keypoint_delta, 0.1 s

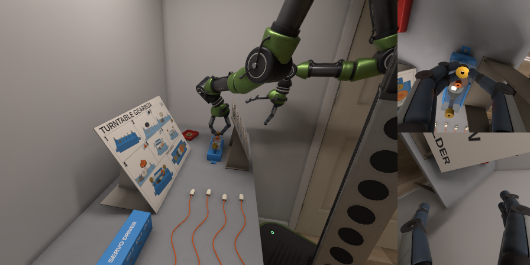R 310 271 921, -63 71 31, -63 -71 32, 126, tips 0 -75 146, 12 74 147, -12 74 147. L 105 363 853, -1 100 1, 100 1 -3, 13, tips 0 15 144, 12 -16 146, -12 -14 146. Base. Camera 443, 0 39 92, 100 -1 0

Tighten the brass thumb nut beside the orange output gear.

R500500500t500500500 L498500500488499488520500507t500476487i500522490m500519492 B500500500
